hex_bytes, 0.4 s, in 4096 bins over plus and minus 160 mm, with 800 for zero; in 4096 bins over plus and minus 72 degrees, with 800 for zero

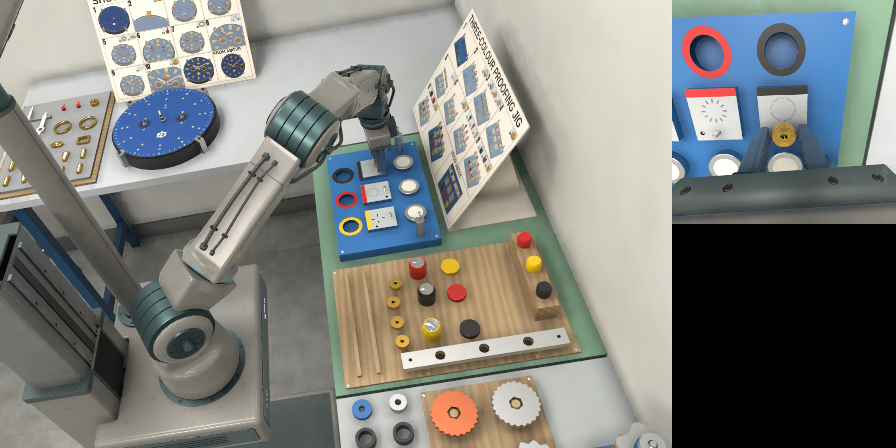R -40 991 1035, 0 100 0, -15 0 99, 33. Base. Camera 1037, -11 75 65, 99 14 0

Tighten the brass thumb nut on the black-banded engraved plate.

8088078067FE7FDB7FFFC800800800
